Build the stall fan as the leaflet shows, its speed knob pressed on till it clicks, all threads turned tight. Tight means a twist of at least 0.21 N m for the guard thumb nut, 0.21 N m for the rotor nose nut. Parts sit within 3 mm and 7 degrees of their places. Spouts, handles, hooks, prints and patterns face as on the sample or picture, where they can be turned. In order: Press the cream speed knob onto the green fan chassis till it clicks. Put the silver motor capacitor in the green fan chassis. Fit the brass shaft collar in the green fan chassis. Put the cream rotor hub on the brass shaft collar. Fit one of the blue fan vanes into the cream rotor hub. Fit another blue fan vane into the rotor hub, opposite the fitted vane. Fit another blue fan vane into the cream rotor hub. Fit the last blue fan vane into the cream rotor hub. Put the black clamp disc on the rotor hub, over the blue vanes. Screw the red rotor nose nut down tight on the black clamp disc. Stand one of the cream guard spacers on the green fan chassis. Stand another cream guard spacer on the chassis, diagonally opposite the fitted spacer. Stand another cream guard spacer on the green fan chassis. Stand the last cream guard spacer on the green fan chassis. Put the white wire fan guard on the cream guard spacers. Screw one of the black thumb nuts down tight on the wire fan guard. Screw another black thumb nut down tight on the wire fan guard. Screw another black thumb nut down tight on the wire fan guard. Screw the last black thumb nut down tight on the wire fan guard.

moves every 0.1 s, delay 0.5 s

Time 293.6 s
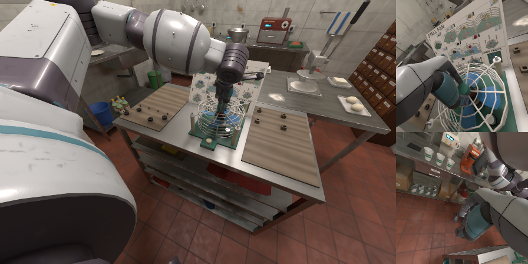C545 R658554234501600500423500436035t521530653i530586655m506586655e630489156 L527588386500600502510502400022t521471653i522413655m509444579e418506366 E545545

hold
hold
L500493500m500500501
L500486500e498500499
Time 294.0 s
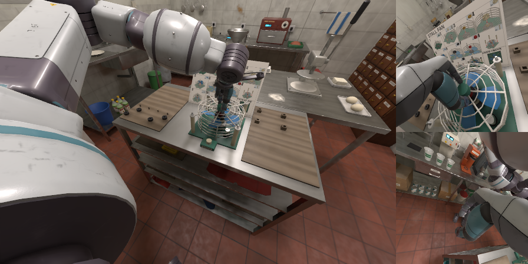C545 R658554234501600500423500436035t521530653i530586655m506586655e630489156 L527588386500600502510502400027t521475653i522409655m509447588e418506366 E545545

L500485500e497497498
Re499497501 L500490500e499497498
L501493500e500497499
L500496500e499500500
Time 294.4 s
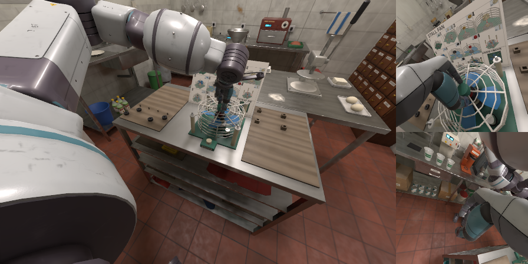C545 R658554234501600500423500436035t521530653i530586655m506586655e630489156 L527588386500600502510502400027t521475653i522409655m509446592e418506366 E545545

hold
L500500500
hold
hold
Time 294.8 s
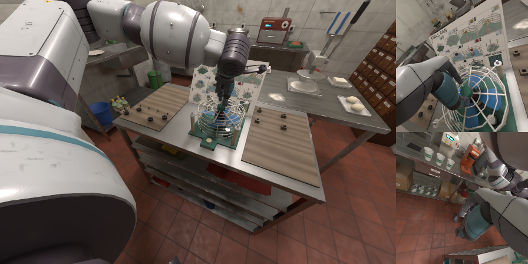C545 R658554234501600500423500436035t521530653i530586655m506586655e630488157 L527583386500600502510502400027t521475653i522409655m509446593e417505366 E545545

hold
Lt500504501i500494501m499500505
Lt500516502i500482502m499497523
Lt500527501i503471500m497472550
Lt501531498i507471498m497433553
Lt500524497i507481498m498437535
Li505490498m500455510
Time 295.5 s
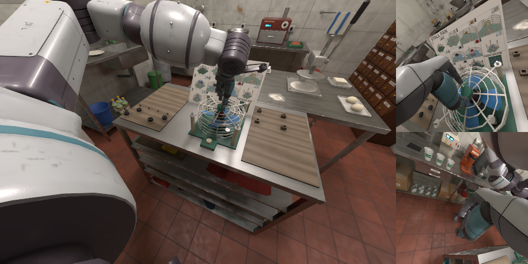C545 R658554234501600500423500436035t521530653i530586655m506586655e630488157 L527582386500600502510502400027t521475653i522409655m509446593e417505366 E545545

Lm501480500
hold
hold
hold
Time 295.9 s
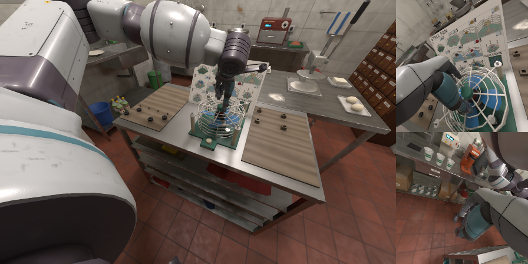C545 R658554234501600500423500436035t521530653i530586655m506586655e630488157 L527582386500600502510502400081t521501655i525380656m505418645e417505366 E545545

hold
hold
hold
hold
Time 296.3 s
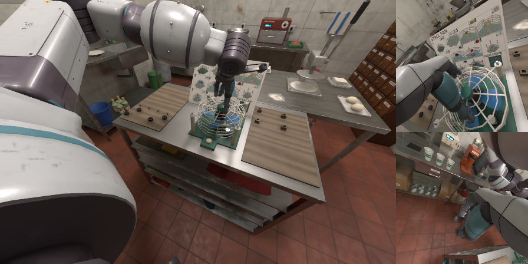C545 R658554234501600500423500436035t521530653i530586655m506586655e630488157 L527582386500600502510502400119t521514652i530371654m506371655e417505366 E545545

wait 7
L500489500t500492502i500503501m500503500
L497479501500499500500t500489502i500506501m500506500
L485473502500497500500t500487501i500509501m500509500
L470476502500496500500t500488500i500509500m500510500
L457490504500496500500t500490499m500511500
L449507505500497500500t500490500i500506499m500511500
L447516506499497500500t500490500i500507499m500511500e450537485
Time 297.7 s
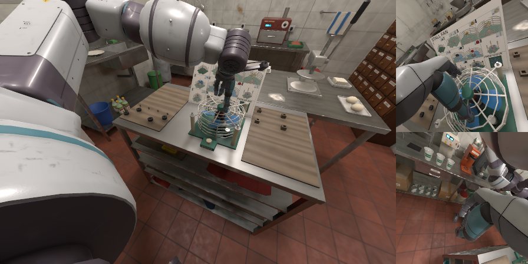C545 R658554234501600500423500436035t521530653i530586655m506586655e630488156 L527579386500600502510502401117t521510653i530373654m506372654e416504365 E545545

L447517506499496501500t500490500i500510499m500511500e451541483
L447516505500496501500t500489500i500510500m500511500
L448516504500496501500t500490500i500510500m500511500
L447516505500496500500t500491500i500511500m500511500
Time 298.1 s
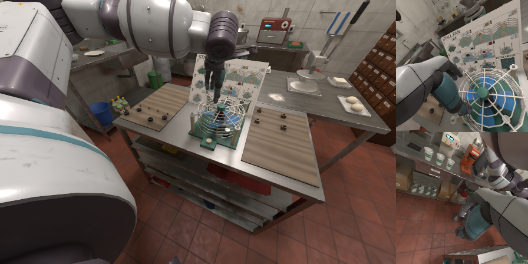C545 R658554234500600500423500436035t521530653i530586655m506586655e630488157 L513573388500600502515502401090t521494653i530384655m506385654e405506362 E545545

L447516505500497500500t500492500i500511500m500511500
L447516505499497500500t500499500i500511500m500505500
L448516505499497501500t500499500i500504500m500504500
L447516505500496501500t500502500m499500500e471547460
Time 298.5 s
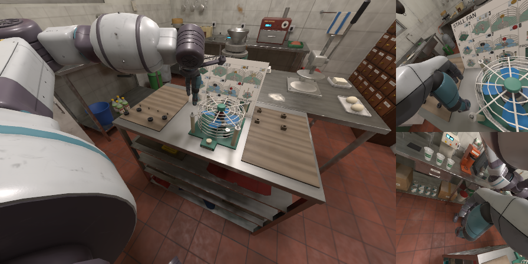C545 R658554234501600500423500436035t521530653i530586655m506586655e630488156 L490579390500600502521502402064t521482653i530396654m506399654e383523354 E545545

L447516505500496501500t501494499i500503500m500503500e472542457
L447516505500496500500t500499500i500501500m500501500e476538456
L448516505500496500500t500499500e479535456
L451516505500497501500t500489498i500507499m500504499e483530459
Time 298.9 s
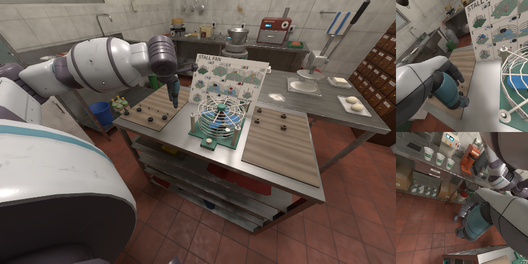C545 R658554234501600500423500436035t521530653i530586655m506586655e630488156 L467586392500600501526501403044t521475653i530410654m506410654e365545340 E545545

L456516504500497501500t500499500i500501500m500501500e486523463
L469517503t500495500i500503500m500502500
L482518502500498500500t500505501i500497501m500498501
L492514501
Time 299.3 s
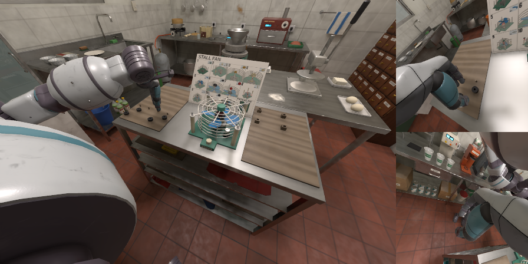C545 R658554234501600500423500436035t521530653i530586655m506586655e630488156 L443593394500600500531500405040t522472653i529411654m506412654e353563322 E545545

L498511500
L500507500501499501500
L500504500
hold
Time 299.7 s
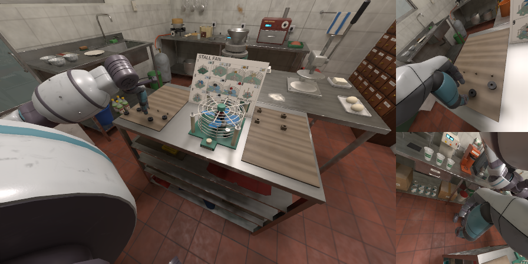C545 R658554234501600500423500436035t521530653i530586655m506586655e630488157 L427599395499600500535500406033t521468653i529414654m506414654e347574306 E545545

hold
hold
hold
hold
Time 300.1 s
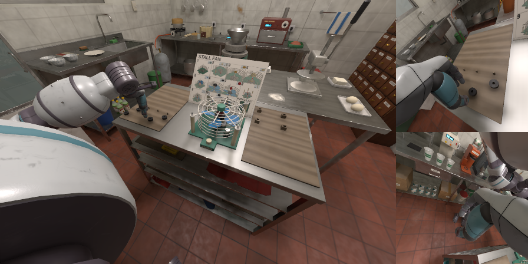C545 R658554234501600500423500436035t521530653i530586655m506586655e630488156 L425604395499600500536501407039t521471653i529412655m506412655e346576304 E545545

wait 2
L504506503
L508513505499499500500
L510519505
L508521505500499500500
L504519503e500497502
L502514501
L500509499
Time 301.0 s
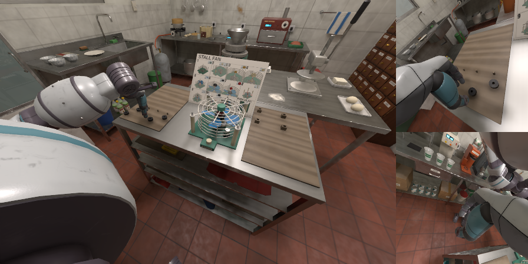C545 R658554234501600500423500436035t521530653i530586655m506586655e630488157 L426605396499600501537501407039t521471653i529412655m506412655e346576304 E545545

L500506500t500498500i500503500m500502500
L500504500i500502500m500501500
L500503500t500494499i500505499m500503499
Lt500498500i500502500m500503500
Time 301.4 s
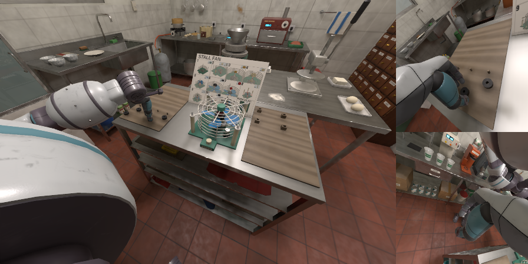C545 R658554234501600500423500436035t521530653i530586655m506586655e630488156 L429613398498600500538500407039t522471653i529412655m506412655e347574307 E545545

Lt500497499i500504499m500502499
Lt500494499i500506499m500503499
Lt501489498i500509498m500504499
Lt501490498
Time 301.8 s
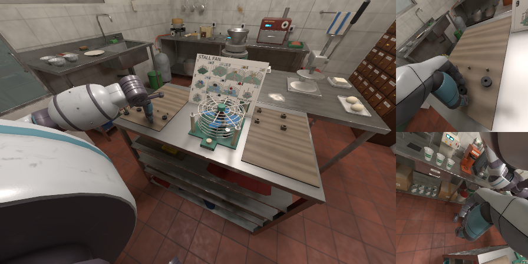C545 R658554234501600500423500436035t521530653i530586655m506586655e630488157 L429616398499600500538501407036t522470653i529414655m506414655e347574307 E545545

Lt501491498i500506498m500503499
Li500507498m500503499
Lt500492498i500508498
Lt500491498
